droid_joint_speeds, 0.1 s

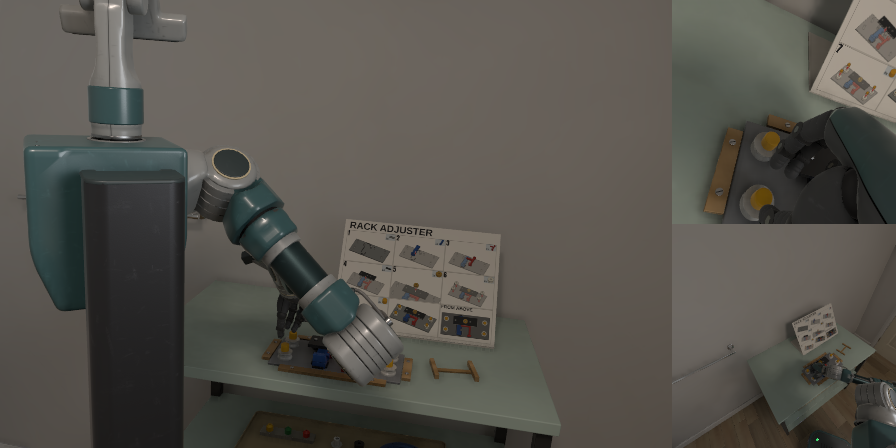R joints -48 26 32 139 16 -70 60, 266 -386 937, 13 12 -98, 60 -80 -2, 30, tips 15 24 124, 24 70 126, 6 70 125, -10 41 65, -21 39 59. Torso joints 814. Base. Camera -828 109 1478, 85 -47 -23, -47 -88 7

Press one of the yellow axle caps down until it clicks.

[0.45, 0.13, -0.27, -0.22, -0.36, -0.40, 0.19, 0.77, 0.000, 0.030, 0.000, 0.000, -0.020, 0.000, 0.000, -0.020, 0.000, 0.000, 0.000, 0.000, 0.000, 0.000, 0.000, 0.013, 0.000, 0.000, 0.00]
